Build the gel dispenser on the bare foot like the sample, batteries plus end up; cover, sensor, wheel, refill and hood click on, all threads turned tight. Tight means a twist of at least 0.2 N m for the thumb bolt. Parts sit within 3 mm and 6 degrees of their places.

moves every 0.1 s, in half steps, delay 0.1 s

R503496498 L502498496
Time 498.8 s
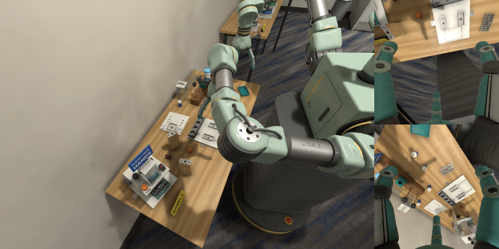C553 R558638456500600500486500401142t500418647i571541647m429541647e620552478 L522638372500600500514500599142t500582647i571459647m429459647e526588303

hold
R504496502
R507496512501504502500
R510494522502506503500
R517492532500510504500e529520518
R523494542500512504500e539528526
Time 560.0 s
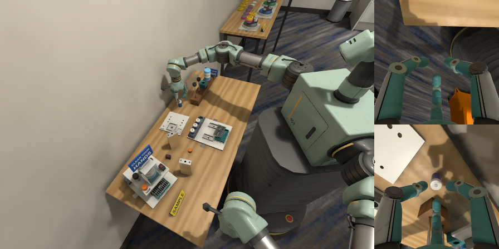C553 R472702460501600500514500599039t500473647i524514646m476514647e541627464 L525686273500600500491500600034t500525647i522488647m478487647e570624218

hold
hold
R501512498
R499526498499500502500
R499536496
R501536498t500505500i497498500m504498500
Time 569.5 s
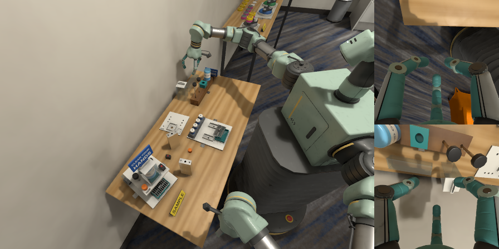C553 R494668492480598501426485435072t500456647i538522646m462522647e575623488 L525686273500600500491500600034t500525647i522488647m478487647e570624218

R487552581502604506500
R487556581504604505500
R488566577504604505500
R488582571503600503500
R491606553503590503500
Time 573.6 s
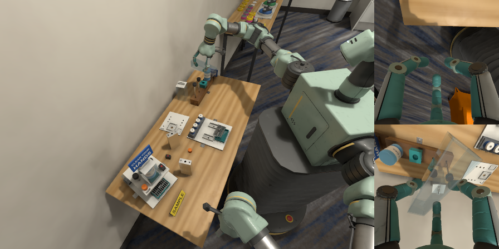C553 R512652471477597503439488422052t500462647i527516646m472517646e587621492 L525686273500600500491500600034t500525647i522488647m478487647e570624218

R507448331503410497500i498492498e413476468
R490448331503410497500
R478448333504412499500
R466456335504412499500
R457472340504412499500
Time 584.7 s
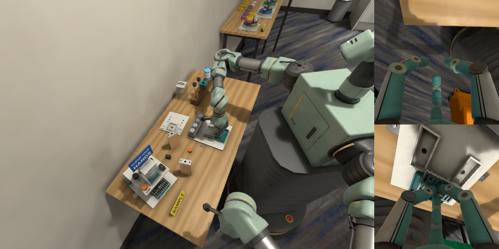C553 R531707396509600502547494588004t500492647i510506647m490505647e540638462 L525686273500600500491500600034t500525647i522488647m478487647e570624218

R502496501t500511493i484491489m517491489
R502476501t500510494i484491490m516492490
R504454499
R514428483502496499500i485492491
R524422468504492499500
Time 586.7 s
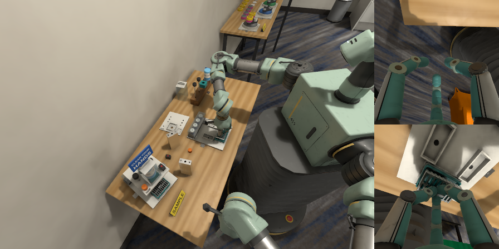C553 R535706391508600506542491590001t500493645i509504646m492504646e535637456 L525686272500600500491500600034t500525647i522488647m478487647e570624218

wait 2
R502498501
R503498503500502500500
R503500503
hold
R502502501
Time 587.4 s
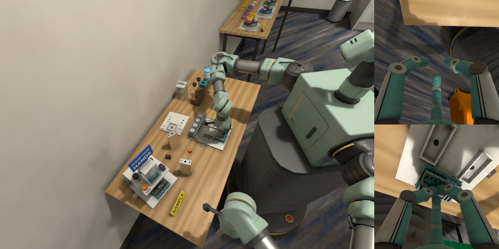C553 R535707391508600506543491590001t500493645i509504646m492504646e536638456 L525686273500600500491500600034t500525647i522488647m478487647e570624218

R500504500t500509495i483494490m517494490
R500506500
R502506499
R502504501
hold
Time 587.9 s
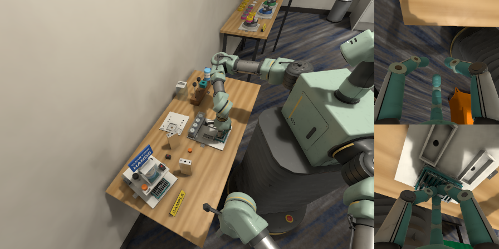C553 R535708391508600506543491590001t500493645i509504646m492504646e536639456 L525686273500600500491500600034t500525647i522488647m478487647e570624218

hold
hold
R502506499t500512493i479491486m521492486
R502514499t500513492m521491486
R502514499t500505498i492497496m508497496
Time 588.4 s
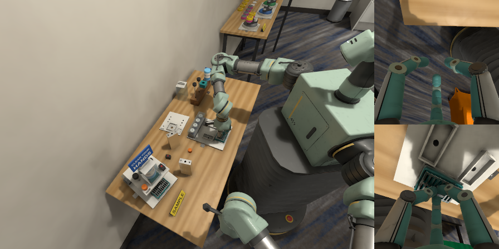C553 R535709391508600506543491590001t500494645i509504646m492504646e536639456 L525686273500600500491500600034t500525647i522488647m478487647e570624218

Rt500499500i501500500m499500500
Rt500497500i502501500m498501500
Rt500496500i503502500m497502500
Rt500496500i503502500m497502500
Rt500493501i506504500m494504500
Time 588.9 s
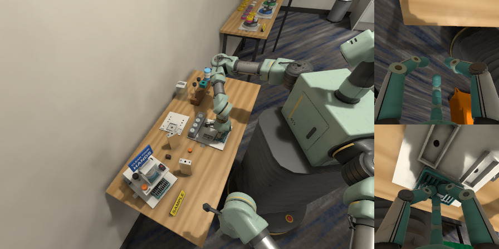C553 R535711391508600506543491590007t500490646i511506646m490505647e536640456 L525686273500600500491500600034t500525647i522488647m478487647e570624218

Rt500493501i504503500
Rt500493501
Rt500494501
Rt500495501
Rt500496501
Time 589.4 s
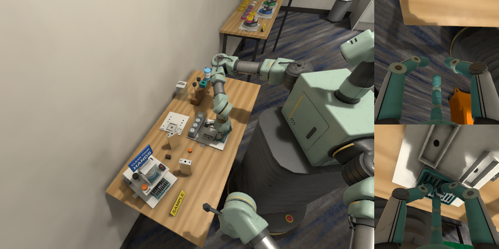C553 R535711391508600506543491590020t500483646i516509646m484509647e536640456 L525686273500600500491500600034t500525647i522488647m478487647e570624218

R501494502
R501474502
R496448499500502500500t500492501i504503500m496503500
R475414495499508502500t500489500i510506500m490506500
R449394491499516502500t500491500
R407396483499526502500
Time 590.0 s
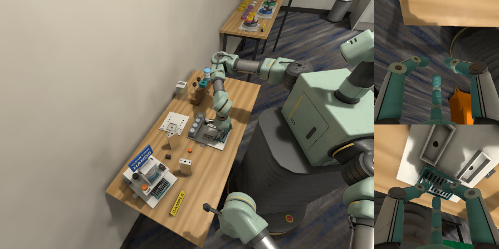C553 R533704391508600506544492589030t500475647i519511646m481511647e535636456 L525686273500600500491500600034t500525647i522488647m478487647e570624218

R371410475497534503500
R346424468497538505500
R333430468496540507500
R331432468498540507500
R331432468498540507500
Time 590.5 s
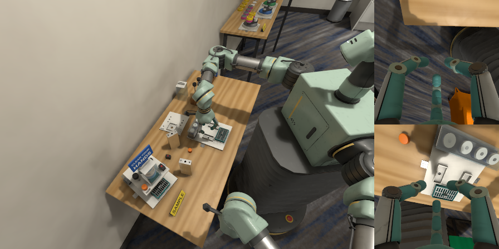C553 R508686386506600503563494577044t500470647i526515647m474515647e530625450 L525686273500600500491500600034t500525647i522488647m478487647e570624218

R333434468498540507500
R336440469499540509500
R351470472499536509500
R373504476500530508500
R416538486500520506500
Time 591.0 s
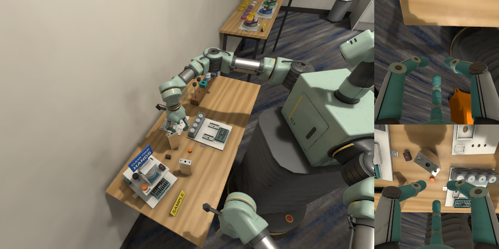C553 R474675379503600500582498557044t500470647i526515647m474515647e521617430 L525686272500600500491500600034t500525647i522488647m478487647e570624218

R456554495
R486546502501506504500
hold
hold
hold
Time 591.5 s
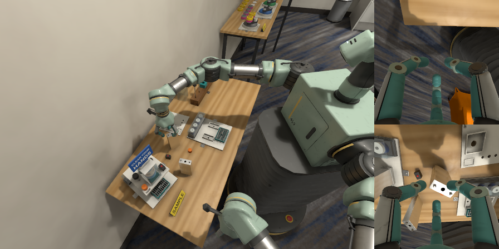C553 R463682377500600500587500549044t500470647i526515647m474515647e519621420 L525686272500600500491500600034t500525647i522488647m478487647e570624218

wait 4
R503498503
hold
R503498503
hold
hold
R502512501
R502528501498498501500
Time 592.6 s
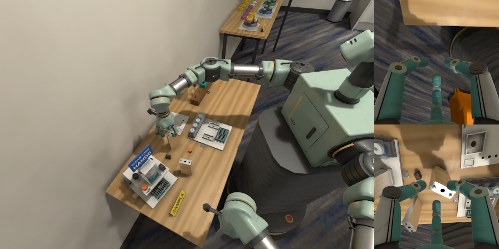C553 R463683377500600500587500549044t500470647i526515647m474515647e519622421 L525686272500600500491500600034t500525647i522488647m478487647e570624218

R502540501
R503540503t500505500i497498500m504498500
R505528503500500500500t500512500i490494500m510494500
Rt500505498i494496498m507496498
Rt500503500i498499500m503499500
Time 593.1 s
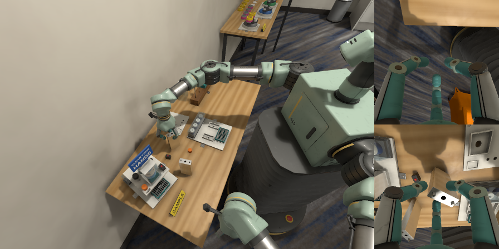C553 R463689377500600500587500550036t500474647i523513647m477513647e519626421 L525686272500600500491500600034t500525647i522488647m478487647e570624218

R502500501t500502500i498499500m502499500
Rt500509498i491495497m510494496
Rt500515494i482490491m519489490
Rt500515493i481489490m520489489
R502494501i481490490
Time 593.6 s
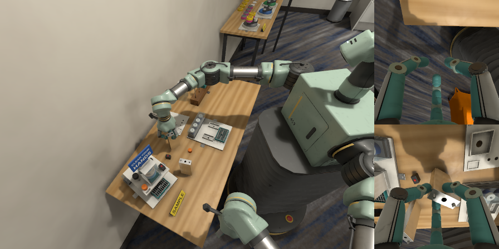C553 R463690377500600500587500550023t500481646i518510646m483509646e519627421 L525686272500600500491500600034t500525647i522488647m478487647e570624218

R502476501i481490490
R504452501500504500500
R507414502500514500500
R516386505500528500500
R548382514499542498500t500515493i479489488m521490488
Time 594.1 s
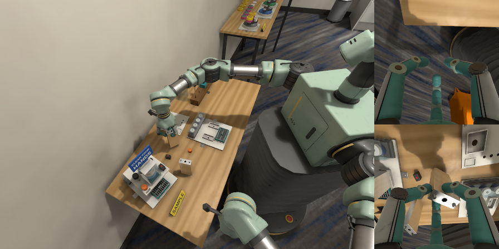C553 R463682377500600500589500546022t500482645i517509646m483509646e519623421 L525686272500600500491500600034t500525647i522488647m478487647e570624218

R585396526501554498500
R623424540501562496500m522490488e533474601
R646446545501564496500t500514493e540494611
R658462550499564496500e545512612
R660472549499564498500
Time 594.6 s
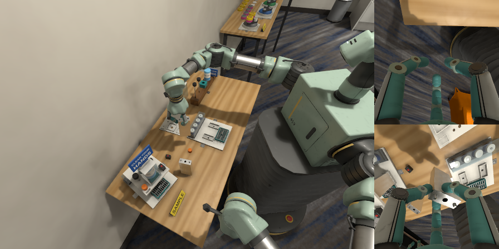C553 R483665383501600500600499509021t500483645i518509645m483509646e524614436 L525686272500600500491500600034t500525647i522488647m478487647e570624218

R655494547501566496500i478490487m522490487
R641522543501564496500
R602564532501558496500
R558596520499546496500
R526598509499532496500
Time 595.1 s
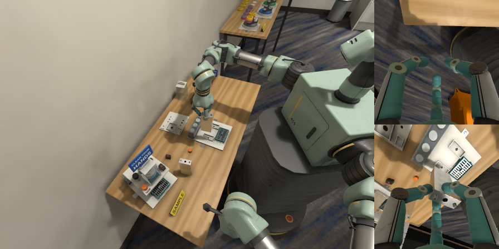C553 R510669391502600499594498466021t500483645i518509645m483509646e533620455 L526686273500600500491500600034t500525647i522488647m478487647e570624218

R511580503
R504548501t500513493i477491487
R504522499500502500500
hold
hold
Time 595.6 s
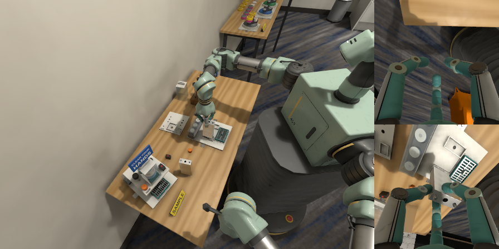C553 R511682392503600499590496456021t500483645i517509645m483509646e535631457 L525686273500600500491500600034t500525647i522488647m478487647e570624218

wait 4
R502496499
hold
Rt500512494i477492487m523491487
hold
hold
R500500500498500499500
R501504502
R501506502
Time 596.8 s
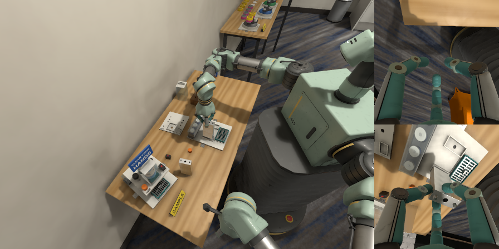C553 R511682391504600498590496456021t500483645i517510645m483510646e535631457 L525686273500600500491500600034t500525647i522488647m478487647e570624218

hold
R502500501499500498500
hold
R502496499i476492487
hold
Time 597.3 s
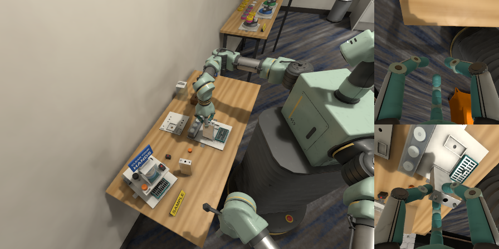C553 R511683392505600497590495456021t500483645i517510645m483510646e536632458 L525686273500600500491500600034t500525647i522488647m478487647e570624218

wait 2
R502498501
R502500501
R502502501t500511495i476492486m524491486
R502502499
R502504499
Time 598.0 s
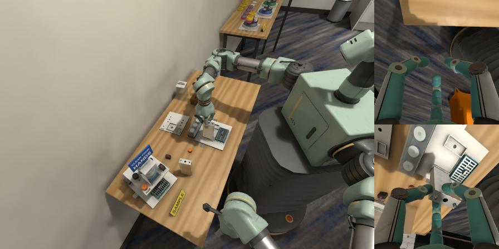C553 R511684391505600497590495456021t500483645i517510645m483510646e535632457 L525686273500600500491500600034t500525647i522488647m478487647e570624218

R502504499
R502506501
hold
hold
hold
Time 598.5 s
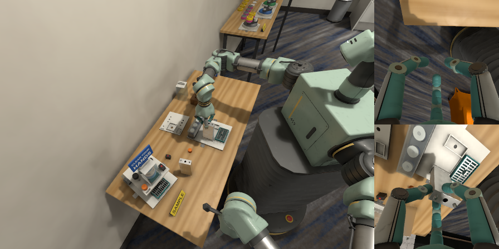C553 R511685391505600497590495456021t500483645i517510645m483510646e536633457 L525686273500600500491500600034t500525647i522488647m478487647e570624218

hold
R502506499t500515492i470489481m529488481
R502512499t500512494i477490486m523490486
R502512499t500504498i491497496m509497496
R502506501t500499500i501500500m499500500
Rt500497500i502501500m498501500
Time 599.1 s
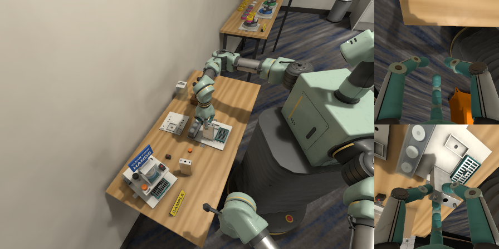C553 R511687391505600497590495456021t500483645i517510645m483510646e536634457 L525686273500600500491500600034t500525647i522488647m478487647e570624218

R502498501t500496500i502502500m498501500
Rt500496500i503502500m497502500
Rt500492501i506504500m494504500
Rt500493501
Rt500494501i503502500
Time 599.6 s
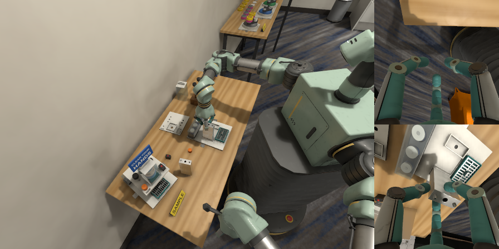C553 R511687391505600497590495456032t500477645i522512646m479512646e536635457 L525686273500600500491500600034t500525647i522488647m478487647e570624218

Ri501501501
hold
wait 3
R502492499
R502476501
R502454499t500498501i501500500
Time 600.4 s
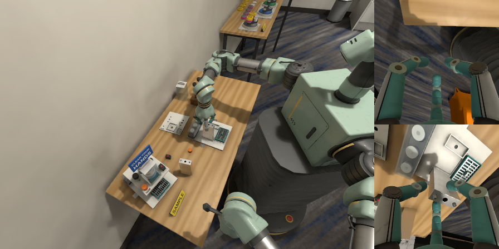C553 R511687391505600497590495456042t500472646i525515647m475514646e536635457 L525686273500600500491500600034t500525647i522488647m478487647e570624218

R499424496501498502500
R493404485501496502500t500499500m499501500
R472412450501492502500
R452436410501490502500
R431464379501488502500
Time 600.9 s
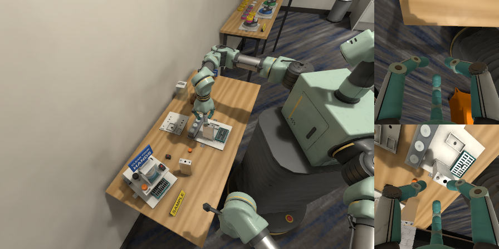C553 R509672387504600498591496459044t500470646i526515647m474515646e533626455 L526686273500600500491500600034t500525647i522488647m478487647e570624218

R422482363501488504500
R421492357501486504500
R421496357502486506500
R421500357502486506500
R422506363502488506500
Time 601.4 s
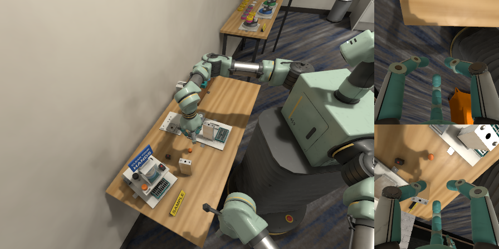C553 R492669359503600499594497467044t500470646i526515647m474515646e520620427 L525686272500600500491500600034t500525647i522488647m478487647e570624218

R436532386502488506500
R451558415499490504500
R473570452499494504500
R488566481e501556468
R497542497e500538485
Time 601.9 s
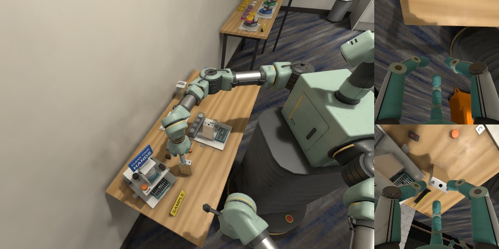C553 R481678340501600500597500474044t500470646i526515647m474515646e517622401 L525686272500600500491500600034t500525647i522488647m478487647e570624218

R501522502
R502506501
hold
hold
hold
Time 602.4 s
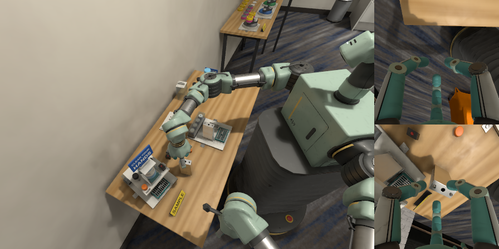C553 R480683339500600500597500474044t500470646i526515647m474515646e517627400 L525686272500600500491500600034t500525647i522488647m478487647e570624218

hold
hold
R502498506
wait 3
R502512501
R504528501500498500500
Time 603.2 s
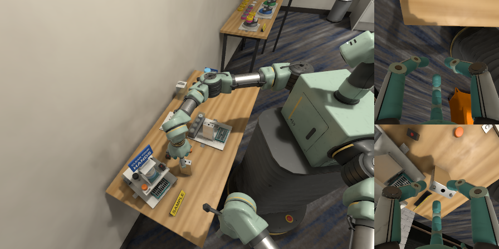C553 R480683340500600500597500474044t500470646i526515647m474515646e517627400 L525686272500600500491500600034t500525647i522488647m478487647e570624218

R504540501
R503538503t500504500i496498500m503498500
R503528503t500512500i490494500m510494500
hold
Rt500505500i495497499m506497500
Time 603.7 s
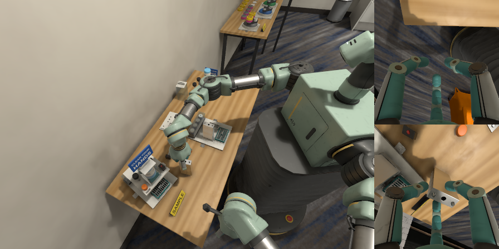C553 R480690340500600500597500475032t500477647i521512647m478512646e517631400 L525686272500600500491500600034t500525647i522488647m478487647e570624218

Ri497498499m501499500
Rt500506497i491495495m508496496
Rt500514494i482490491m516491491
Rt500519491i476487486m523487486
R502492501t500517492m522488487
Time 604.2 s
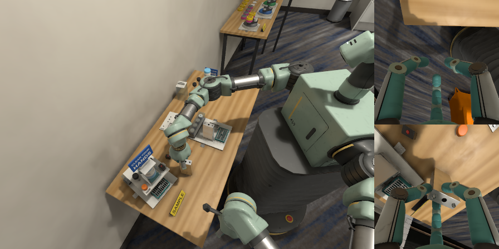C553 R480690340500600500597500475022t500482646i517509646m482510646e517632400 L525686272500600500491500600034t500525647i522488647m478487647e570624218

R502472501
R503446503t500514493i478489487
R507404508500502500500
R513372523500504500500
R532366557499506498500
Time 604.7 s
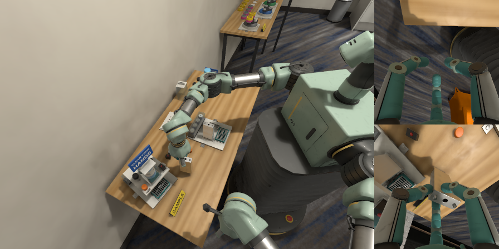C553 R481681340500600500597500474020t500484645i516508646m482509645e517627401 L525686272500600500491500600034t500525647i522488647m478487647e570624218

R554376594499508498500
R570398627499508498500i477490487m522490488e516454633
R580414645499508498500e527466649
R584426652499508498500
R587432653499508496500
